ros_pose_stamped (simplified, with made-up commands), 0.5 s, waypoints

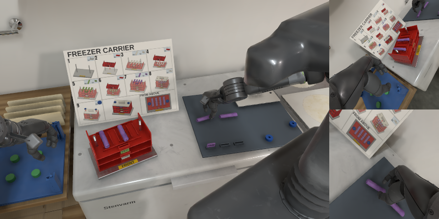R 491 -313 41, 0 0 -100, 98 -18 0, 14, tips 15 27 124, 15 68 126, 6 43 74, -10 41 66, -22 40 59. L 514 281 193, 0 0 -100, -68 73 -1, 31, tips 15 -24 124, 23 -70 125, 6 -70 125, -10 -40 66, -21 -39 60. Base. Camera -43 246 782, 61 -39 -69, -54 -84 0
right_pose: {position: {x: 0.4913, y: -0.3130, z: 0.0415}, orientation: {x: -0.769, y: -0.640, z: 0.001, w: 0.001}}
right_gripper: {position: 0.0136}
right_thumb: {thumb_x: 0.0155, thumb_y: 0.0270, thumb_z: 0.1242}
right_index: {index_x: 0.0149, index_y: 0.0677, index_z: 0.1258}
right_middle: {middle_x: 0.0062, middle_y: 0.0434, middle_z: 0.0738}
right_ring: {ring_x: -0.0096, ring_y: 0.0407, ring_z: 0.0656}
right_little: {little_x: -0.0217, little_y: 0.0395, little_z: 0.0593}
left_pose: {position: {x: 0.5143, y: 0.2814, z: 0.1929}, orientation: {x: -0.368, y: 0.930, z: -0.002, w: 0.001}}
left_gripper: {position: 0.0312}
left_thumb: {thumb_x: 0.0152, thumb_y: -0.0239, thumb_z: 0.1240}
left_index: {index_x: 0.0232, index_y: -0.0697, index_z: 0.1249}
left_middle: {middle_x: 0.0060, middle_y: -0.0704, middle_z: 0.1248}
left_ring: {ring_x: -0.0096, ring_y: -0.0404, ring_z: 0.0663}
left_little: {little_x: -0.0212, little_y: -0.0394, little_z: 0.0601}
base: {forward: 0.0000, left: 0.0000, turn_left: 0.000}

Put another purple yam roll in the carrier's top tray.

right_pose: {position: {x: 0.4924, y: -0.3113, z: 0.0235}, orientation: {x: -0.768, y: -0.640, z: 0.000, w: 0.001}}
right_gripper: {position: 0.0139}
right_thumb: {thumb_x: 0.0150, thumb_y: 0.0279, thumb_z: 0.1242}
right_index: {index_x: 0.0148, index_y: 0.0656, index_z: 0.1252}
right_middle: {middle_x: 0.0061, middle_y: 0.0435, middle_z: 0.0741}
right_ring: {ring_x: -0.0097, ring_y: 0.0404, ring_z: 0.0647}
right_little: {little_x: -0.0215, little_y: 0.0395, little_z: 0.0593}
left_pose: {position: {x: 0.5143, y: 0.2812, z: 0.1936}, orientation: {x: -0.368, y: 0.930, z: -0.002, w: 0.000}}
left_gripper: {position: 0.0315}
left_thumb: {thumb_x: 0.0154, thumb_y: -0.0235, thumb_z: 0.1241}
left_index: {index_x: 0.0238, index_y: -0.0705, index_z: 0.1246}
left_middle: {middle_x: 0.0058, middle_y: -0.0707, middle_z: 0.1254}
left_ring: {ring_x: -0.0098, ring_y: -0.0398, ring_z: 0.0658}
left_little: {little_x: -0.0210, little_y: -0.0394, little_z: 0.0602}
base: {forward: -0.0001, left: 0.0002, turn_left: 0.000}
